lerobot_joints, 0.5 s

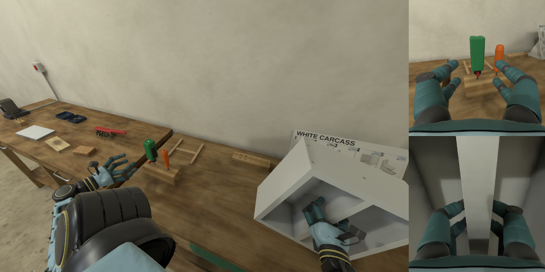R joints 38 27 -73 99 -47 -39 -161, 572 40 203, 89 46 -2, 44 -85 -29, 10, tips 18 -13 129, 19 14 131, -19 14 131, -19 -12 130. L joints -31 10 85 81 121 -74 -2, 165 660 174, 98 19 -3, 19 -98 -2, 62, tips 19 39 131, 19 -39 131, -19 -39 131, -19 39 131. Torso joints 790. Base. Head 50 35. Camera 113 70 667, 52 63 -58, 77 -64 0
{"right_j1.pos": 38.2, "right_j2.pos": 26.6, "right_j3.pos": -73.3, "right_j4.pos": 99.5, "right_j5.pos": -47.5, "right_j6.pos": -39.2, "right_j7.pos": -160.9, "right_grip.pos": 9, "right_thumb_x.pos": 17.6, "right_thumb_y.pos": -12.6, "right_thumb_z.pos": 129.4, "right_index_x.pos": 18.6, "right_index_y.pos": 13.9, "right_index_z.pos": 130.6, "right_middle_x.pos": -18.6, "right_middle_y.pos": 14.2, "right_middle_z.pos": 130.6, "right_ring_x.pos": -18.6, "right_ring_y.pos": -12.2, "right_ring_z.pos": 130.2, "left_j1.pos": -31.4, "left_j2.pos": 10.1, "left_j3.pos": 85.3, "left_j4.pos": 81.5, "left_j5.pos": 120.7, "left_j6.pos": -74.0, "left_j7.pos": -2.1, "left_grip.pos": 56, "left_thumb_x.pos": 19.1, "left_thumb_y.pos": 38.8, "left_thumb_z.pos": 130.7, "left_index_x.pos": 18.6, "left_index_y.pos": -39.5, "left_index_z.pos": 131.2, "left_middle_x.pos": -18.6, "left_middle_y.pos": -39.1, "left_middle_z.pos": 131.2, "left_ring_x.pos": -18.6, "left_ring_y.pos": 38.8, "left_ring_z.pos": 130.8, "t1.pos": 790.5, "forward.pos": 0.0, "left.pos": 0.0, "turn_left.pos": 0.0, "pan.pos": 50.1, "tilt.pos": 35.2}

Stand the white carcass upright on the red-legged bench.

{"right_j1.pos": 32.3, "right_j2.pos": 24.2, "right_j3.pos": -64.4, "right_j4.pos": 103.2, "right_j5.pos": -43.3, "right_j6.pos": -36.4, "right_j7.pos": -142.6, "right_grip.pos": 0, "right_thumb_x.pos": 18.2, "right_thumb_y.pos": 23.3, "right_thumb_z.pos": 102.5, "right_index_x.pos": 18.6, "right_index_y.pos": -36.3, "right_index_z.pos": 77.0, "right_middle_x.pos": -18.6, "right_middle_y.pos": -36.3, "right_middle_z.pos": 76.9, "right_ring_x.pos": -18.6, "right_ring_y.pos": 36.4, "right_ring_z.pos": 78.0, "left_j1.pos": -31.3, "left_j2.pos": 10.0, "left_j3.pos": 85.4, "left_j4.pos": 81.4, "left_j5.pos": 120.8, "left_j6.pos": -74.2, "left_j7.pos": -2.3, "left_grip.pos": 55, "left_thumb_x.pos": 19.1, "left_thumb_y.pos": 39.6, "left_thumb_z.pos": 130.6, "left_index_x.pos": 18.6, "left_index_y.pos": -39.1, "left_index_z.pos": 131.2, "left_middle_x.pos": -18.6, "left_middle_y.pos": -39.1, "left_middle_z.pos": 131.3, "left_ring_x.pos": -18.6, "left_ring_y.pos": 39.6, "left_ring_z.pos": 130.7, "t1.pos": 791.4, "forward.pos": 0.0, "left.pos": -0.1, "turn_left.pos": 0.0, "pan.pos": 50.0, "tilt.pos": 35.2}
